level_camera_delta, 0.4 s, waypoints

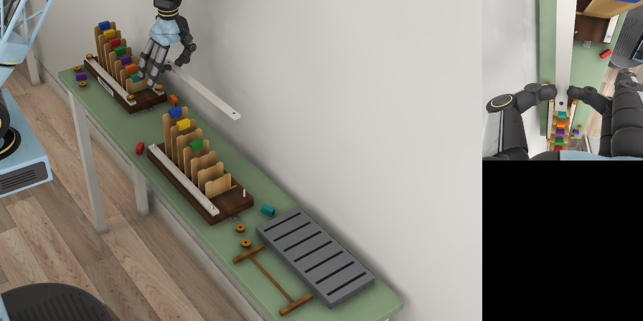R -207 1056 1732, 1 100 0, -79 1 -62, 15, tips 0 -21 157, 30 102 174, 0 17 159, -30 94 176. Base. Camera 1284, 0 63 77, 100 0 0

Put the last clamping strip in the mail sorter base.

R527501450498552501486t500518490i500505496m500471481r500500500
